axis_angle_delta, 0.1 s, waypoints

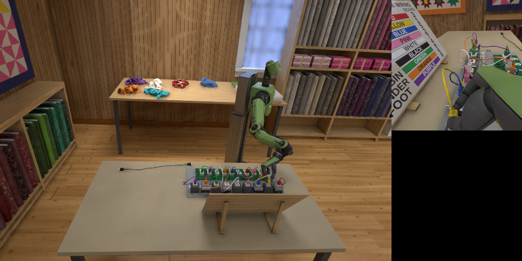R 384 -813 931, 32 -50 -80, -83 -55 2, 2, tips 15 34 124, 16 57 126, 6 45 63, -10 43 55. Base. Camera 549 -1963 1801, -44 76 -47, 85 53 6

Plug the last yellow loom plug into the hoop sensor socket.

position: 0.1 0.1 -0.4; rotation: 0.55 0.76 -0.35 0.1; gripper: 0.0; thumb: 0.2 1.7 -0.6; index: 0.3 -1.8 -0.7; middle: 0.0 0.0 0.1; ring: 0.0 0.0 0.0
base: 0.1 0.0 0.1
